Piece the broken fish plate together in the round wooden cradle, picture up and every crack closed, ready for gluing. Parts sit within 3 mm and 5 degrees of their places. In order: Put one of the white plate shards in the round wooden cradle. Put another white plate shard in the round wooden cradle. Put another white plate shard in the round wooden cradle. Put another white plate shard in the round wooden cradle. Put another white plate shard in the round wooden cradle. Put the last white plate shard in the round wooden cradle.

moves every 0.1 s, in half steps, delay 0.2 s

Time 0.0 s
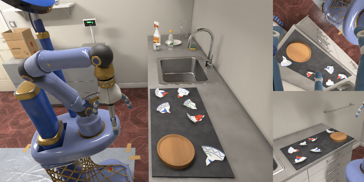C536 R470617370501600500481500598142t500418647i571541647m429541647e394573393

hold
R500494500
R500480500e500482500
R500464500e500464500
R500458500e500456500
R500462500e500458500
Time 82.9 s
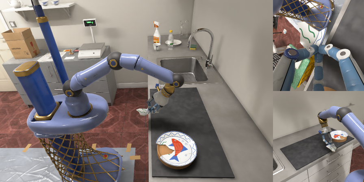C536 R509671437451584522578554467000t500492646i506504646m493504645e466594447

R492498467500586500500
R499498464500586498500
R503500458500586498500
R503500452500586498500
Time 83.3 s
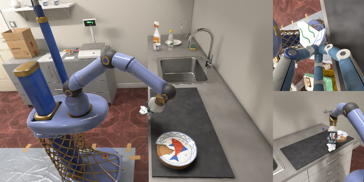C536 R509671431479584550536554424000t500492646i506504646m493504645e460587440

R504498444500584498500
R507498436498584498500
R505498428498584498500
R502498422498586498500
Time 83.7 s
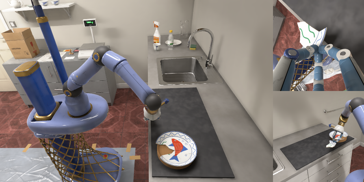C536 R511671420509584554490554417000t500492646i506504646m493504645e453581435

R498498416498586498500
R496498412496584498500
R491498407496584500500e481482507
R487498405498582500500e487486509
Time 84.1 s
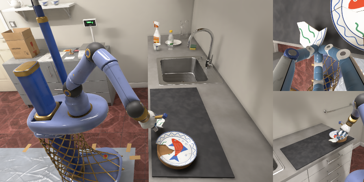C536 R512670399542584534437554444000t500492646i506504646m493504645e447575433

R484498413496574500500e489490507
R481502424496562500500e494492506
R484514447496544500500e500500502
R490526467496526500500e506508496
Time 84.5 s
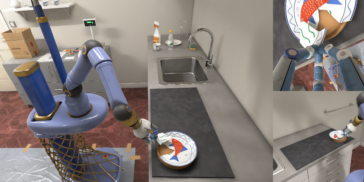C536 R509671380553584508417554483000t500492646i506504646m493504645e444573434

R495528486498512500500e510510495
R498522496
R500512500
hold
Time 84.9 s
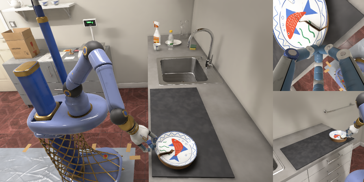C536 R508676377554584503416554490000t500492646i506504646m493504645e446575433

hold
hold
R504498500490496493500
R508498501483494489500
R504500502487496491500
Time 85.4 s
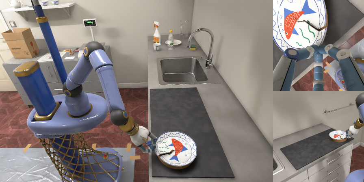C536 R508677377554584502417554489000t500492646i506504646m493504645e446575433

R502506502492498495500
R504512502496498498500
R504514502
R502510502500502500500
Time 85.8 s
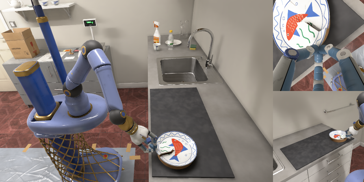C536 R510677377559581496420558482000t500492646i506504646m493504645e445574433

R502504502500504500500
R500502504500504500500
R500500504500504500500
R502500502506504502500
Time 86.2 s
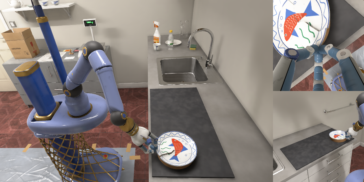C536 R510679378559581495420558483000t500492646i506504646m493504645e446574433

R502502500514502505500
R502502498516502505500
R502502496514502505500
R500500498510500505500
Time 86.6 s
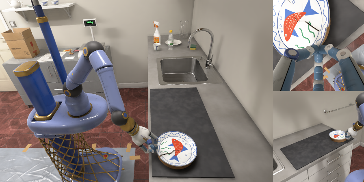C536 R510680378557582499418556488000t500492646i506504646m493504645e447576432

R500500498506500502500
hold
hold
hold
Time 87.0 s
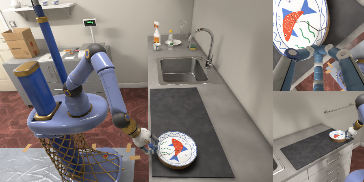C536 R510680377555584504417555492000t500492646i506504646m493504645e448577431

hold
R498500500t500504498i495496497m505497497
Rt500501499i498499499m502499499
Rt500499500i501500500m499500500
Rt500499500i501501500m499501500
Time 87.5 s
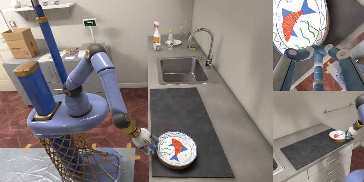C536 R510680377555584504417555492000t500492646i506504646m493504645e448577431

Rt500498500i502501500m498501500
Rt500498500i502502500m498502500
Rt500494500i506503500m495503500
Rt500494500i506504500m494503500
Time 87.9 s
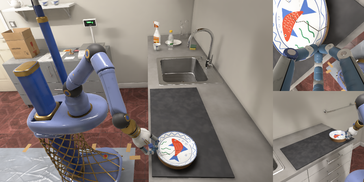C536 R510680377555584504417555492003t500489646i508505646m492505645e448577431

Ri506503501m495503501
Rt500497500
R500498500t500497500i504501500m496502501
R496494500t500492500i508504500m492504500
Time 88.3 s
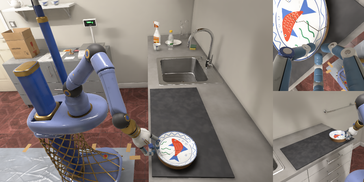C536 R510680377555584504417555492016t500483646i513509646m486508646e448577431

R492488499t500489500i510505500m490506500
R490478499
R488466497
R490446495
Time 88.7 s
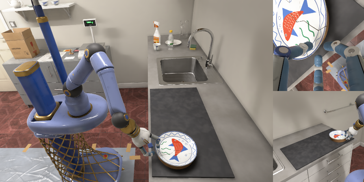C536 R509678377555584504417555492036t500473646i522513646m478513646e446576432

R493428491i501501500
R497414482
R500406468
R503412460
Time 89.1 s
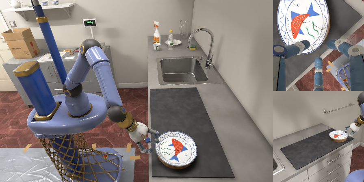C536 R507663375555584504417555492041t500472646i525514647m476514646e441570435

R503426460
R502448470
R501468482
R501486492
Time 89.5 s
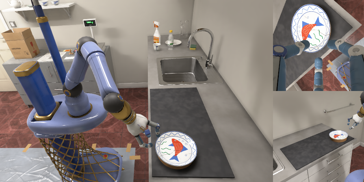C536 R507647367554584504417555492041t500472646i525514647m476514646e439570434

hold
hold
hold
hold
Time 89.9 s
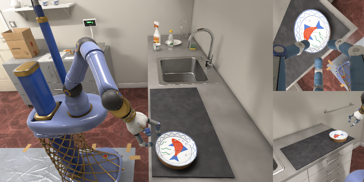C536 R508645366555584504417555492041t500472646i525514647m476514646e439570433

hold
hold
hold
hold
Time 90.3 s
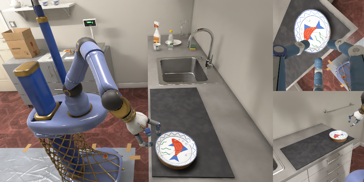C536 R508645366555584504417555492041t500472646i525514647m476514646e439570433

hold
hold
hold
hold
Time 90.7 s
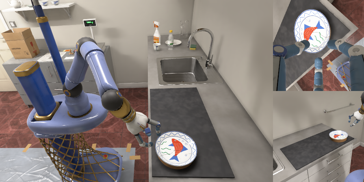C536 R508645366555584504417555492041t500472646i525514647m476514646e439570433

done
